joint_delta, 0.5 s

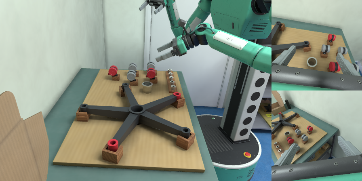R joints 12 29 22 140 -115 91 -9, 487 -301 342, 75 49 -46, 57 -82 6, 110. L joints 46 56 -64 133 15 -57 -118, 563 164 219, 81 -34 -48, -36 -93 4, 110. Torso joints 665. Base. Camera 883 1048 537, -20 -85 -48, -97 23 1

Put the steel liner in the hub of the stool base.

R499500500500500500499500 L508497479510536450474500 B500500500
